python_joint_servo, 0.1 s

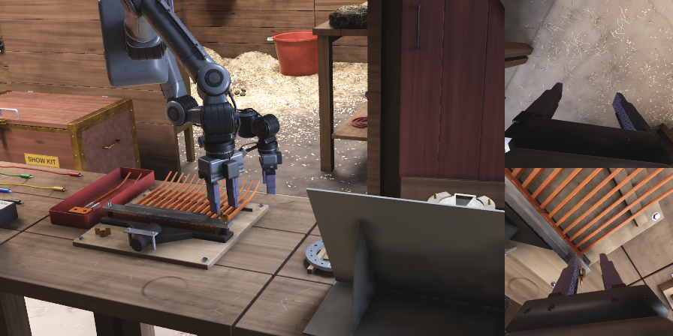R joints 0 123 -59 93 -30 31 149, 202 -731 932, 0 0 -100, 84 54 0, 41. L joints 10 -9 -41 80 -5 -94 47, 384 -72 699, 0 0 -100, 0 100 0, 94. Torso joints 397. Base. Camera 143 -2182 1561, 8 93 -35, 99 -11 -6
right.servo_j([-0.003, 2.155, -1.032, 1.627, -0.519, 0.532, 2.604])
right.gripper.move(0.041)
left.servo_j([0.169, -0.155, -0.712, 1.403, -0.091, -1.633, 0.816])
left.gripper.move(0.094)
torso.move(0.397)
base.move(0.000, 0.000, 0.000)

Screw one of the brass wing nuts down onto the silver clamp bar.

right.servo_j([-0.058, 2.135, -0.939, 1.596, -0.555, 0.539, 2.586])
right.gripper.move(0.040)
left.servo_j([0.171, -0.156, -0.711, 1.402, -0.091, -1.633, 0.816])
